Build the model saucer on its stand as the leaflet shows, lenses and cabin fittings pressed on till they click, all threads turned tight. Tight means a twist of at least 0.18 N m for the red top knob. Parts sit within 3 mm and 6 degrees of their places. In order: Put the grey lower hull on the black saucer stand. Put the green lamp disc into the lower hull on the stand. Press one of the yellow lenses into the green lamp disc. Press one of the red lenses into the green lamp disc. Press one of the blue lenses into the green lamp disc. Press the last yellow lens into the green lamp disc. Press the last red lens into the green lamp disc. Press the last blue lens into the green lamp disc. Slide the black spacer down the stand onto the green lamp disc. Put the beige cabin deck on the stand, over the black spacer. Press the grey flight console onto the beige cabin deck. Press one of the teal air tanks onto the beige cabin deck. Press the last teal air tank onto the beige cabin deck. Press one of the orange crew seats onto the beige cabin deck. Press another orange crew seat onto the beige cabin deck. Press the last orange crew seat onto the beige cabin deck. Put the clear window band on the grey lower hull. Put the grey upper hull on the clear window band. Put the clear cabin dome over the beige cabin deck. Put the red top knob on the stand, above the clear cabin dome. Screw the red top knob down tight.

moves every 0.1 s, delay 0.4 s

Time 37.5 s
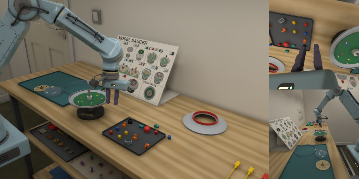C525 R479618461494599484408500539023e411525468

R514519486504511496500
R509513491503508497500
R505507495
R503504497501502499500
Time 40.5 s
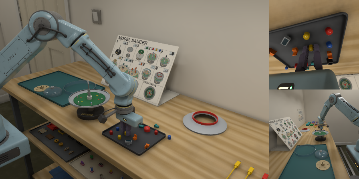C525 R493642448500600501426500568013e430540458

R500488500
R499485501
R498486504
R494484512
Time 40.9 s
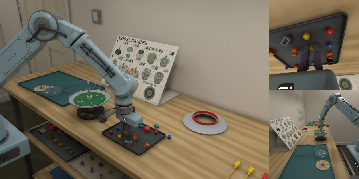C525 R493642448500600501426500568012e430540458

R488481520
R482478530
R478477537
R476477542
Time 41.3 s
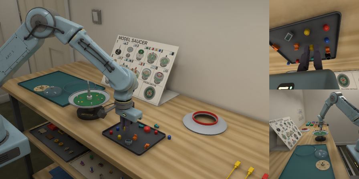C525 R493636449500600501426500568012e427537458

R475478543
R475480543
R475483543
R474486544
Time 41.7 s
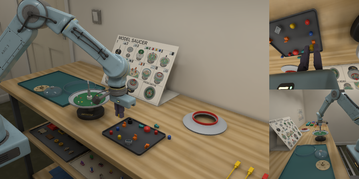C525 R487628459500600500426500568012e418530464

R474490543e478492518
R476498540
R480505535
R486510525
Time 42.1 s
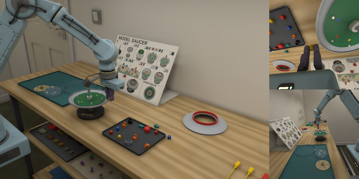C525 R475618480500600500426500568012e406523471

R491511516
R495508509
R497505505
hold
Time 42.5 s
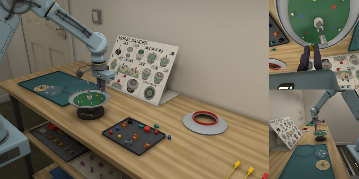C525 R465616495500600500426500568012e399520478

hold
hold
hold
hold
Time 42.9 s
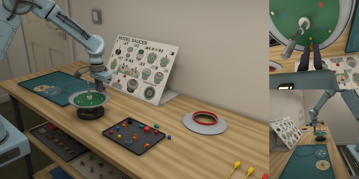C525 R462620501500600500426500568012e399521481

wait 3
R501501500499500501500
R501503500
R501505500
R500505500
R500505500
R500505500
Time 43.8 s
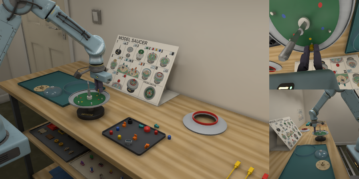C525 R461620502500600500426500568012e399521481

R500505500
R500504500
hold
hold
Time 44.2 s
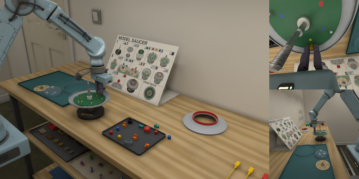C525 R462622502499600499426500568012e400522482

hold
R500502500498500502500
R500503500496500504500
R501504500496500503500
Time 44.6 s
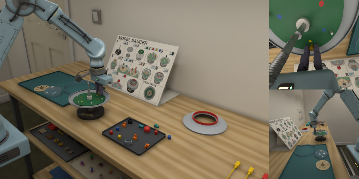C525 R462624502499600499426500568012e401523482

R500506500498500502500
R500507500499500501500
R500508500
hold
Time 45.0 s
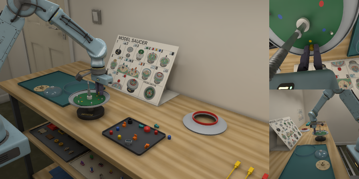C525 R462624502497600497426500568012e402523483

hold
hold
R500503501502498499500
R499499501503497497500
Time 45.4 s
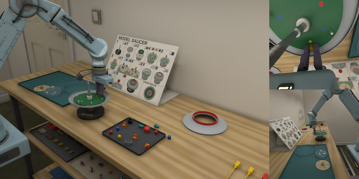C525 R462625501495600494427500568012e402524484

R499498501504498497500
R500498501503499498510
R501498500502500499509
R500499500501500499500
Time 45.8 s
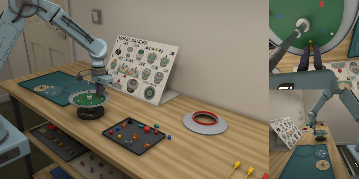C525 R462625502496600496425500567012e402524484

hold
hold
hold
R500494501
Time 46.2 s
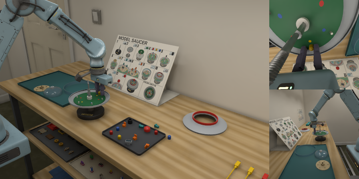C525 R462624502499600499425500566021e401522482

R499488501
R499485500
R501485498
R503488492500501500500
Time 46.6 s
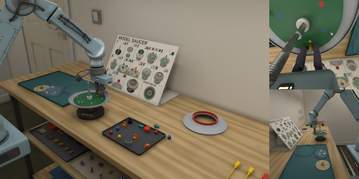C525 R461624502499600500425500566021e400522482

R505492484500503500503
R509494473500505500503
R512496464500506500500
R514502456500506500500
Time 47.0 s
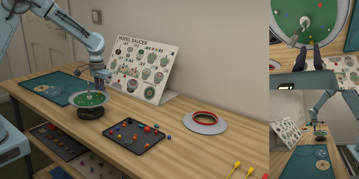C525 R461618502500600500425500566021e398520480

R515509454500507500500
R516513453500507500500
R515515454500506500500
R515517454500507500500
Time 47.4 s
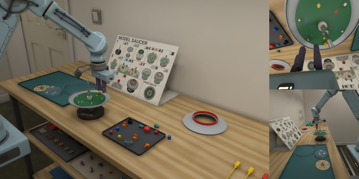C525 R466615489500600500430500571024e398519475

R515519456500507500500
R513522462500506500500
R510524468500506500500
R507520478500505499500
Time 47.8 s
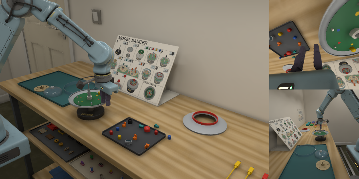C525 R472620471499600500436500577024e405521469

R504514487500503499500
R502508493
R502504496
hold
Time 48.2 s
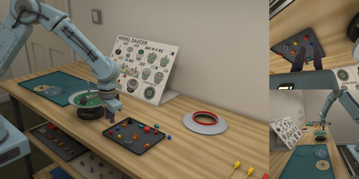C525 R477629454499600500444499583024e415527463

hold
hold
hold
hold
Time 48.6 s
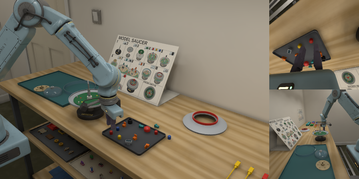C525 R479634450500600500446500584024e418529461

R500507500
R500513500
R500517499
R500517499
R500512499500501500500
R500507499
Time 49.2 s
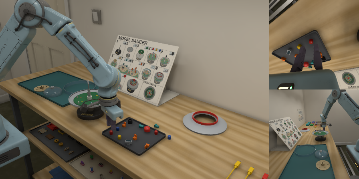C525 R479635450500600500446500584024e418529462

hold
R501501499
R501500500500500500476
hold
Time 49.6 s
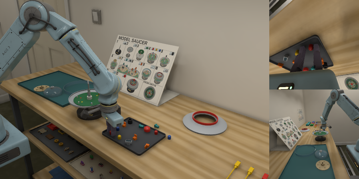C525 R479641450499600500447499585024e422532461

hold
hold
hold
hold
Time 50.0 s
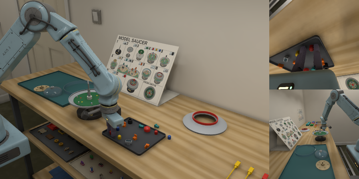C525 R479642449499600500447499585022e423533461

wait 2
R500494500
R500488500
R499485501
R499486503500502500500
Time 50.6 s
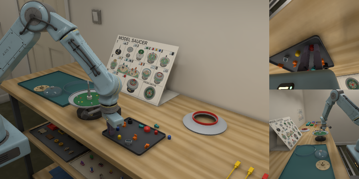C525 R479642449499600500447499585012e422533461

R498485508500506500500
R496483514500509500500
R494479521500513500500
R492476527500516500500
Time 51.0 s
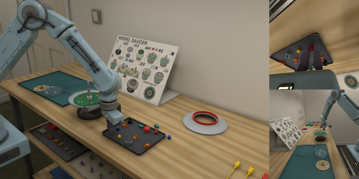C525 R479638450500600500447500585012e420531461

R491477530500517501500
R491478532500517501500e480492522
R491480534500518500500
R490482535500518500500
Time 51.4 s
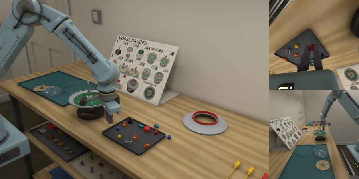C525 R477630455500600500459500591012e415527465

R491488533500517500500
R491493532500517500500
R492501529500516500500
R493507524500514500500
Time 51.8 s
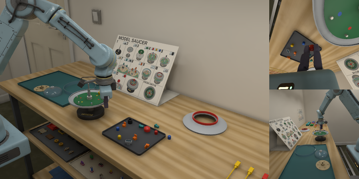C525 R473620469500600500484500599012e406523474

R495510517500510501500
R497508511500507500500
R499505506500504500500
R499502503
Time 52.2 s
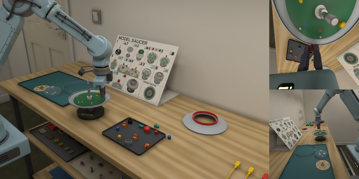C525 R470617481500600500507500600012e400522482

R500501501
hold
hold
hold
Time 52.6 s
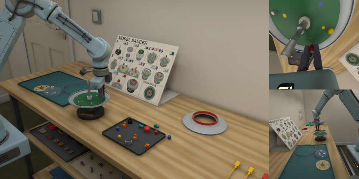C525 R468620488500600500521500598012e400524486

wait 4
R499501499500501500500
R499503499
R500505499
R500506500
R500505500
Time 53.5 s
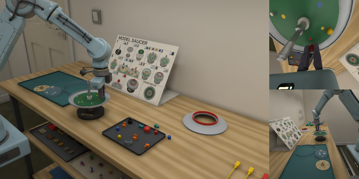C525 R468621489499600500522500598012e400524486

R500504500
R500505500
R500505500
hold
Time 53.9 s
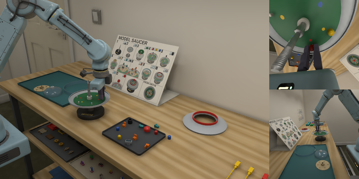C525 R468622488499600500522500597012e401524486

hold
R500501500501500503500
R500502500502500506500
R500504500501500505500
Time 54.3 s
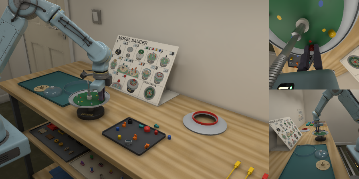C525 R468624488500600500522500597012e402525487

R500506500500500503500
R500507500
R500507500
R500507500
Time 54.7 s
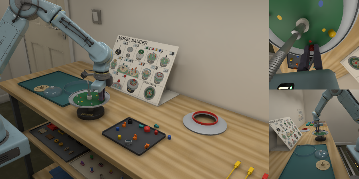C525 R468624488495600501522500597012e403526486

hold
hold
R500503500500499498500
R500499500499498496500
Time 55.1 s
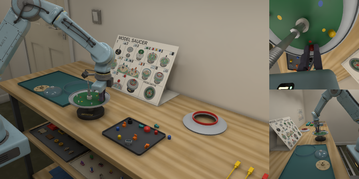C525 R468625488493600501523500597012e405527486

R500498500499499495500
R500497500499500496510
R500498500500500498509
hold
R500500500
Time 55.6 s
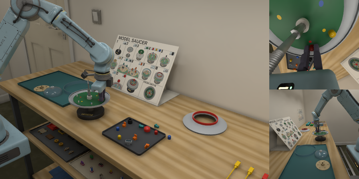C525 R468625488495600501521500598012e403526486

hold
hold
hold
R500493501
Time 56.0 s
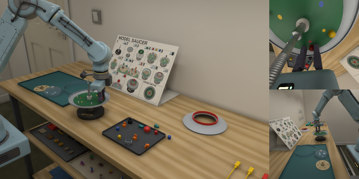C525 R468624488499600500521500598021e402525486

R500485501
R500480500
R500479499
R500484499
R500491500
